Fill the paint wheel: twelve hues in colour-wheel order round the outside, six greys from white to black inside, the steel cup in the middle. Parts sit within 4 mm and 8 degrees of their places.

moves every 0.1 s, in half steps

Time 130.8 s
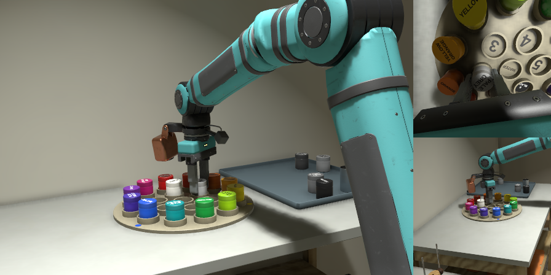C510 R492583538500600500449500414040

R500494498
R500484498
R502468500
R508438502
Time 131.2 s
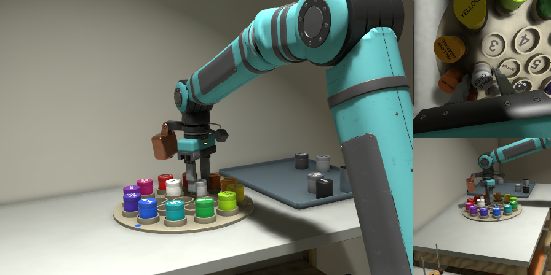C510 R492581538500600500449500414052

R521414509
R550412529
R579430547500500500508
R602458564
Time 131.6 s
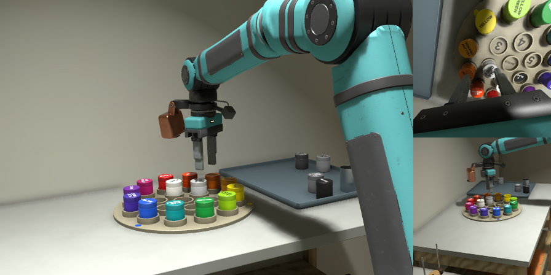C510 R499568543500600500449500414052

R614480569
R618492571
R618496571
R618498571
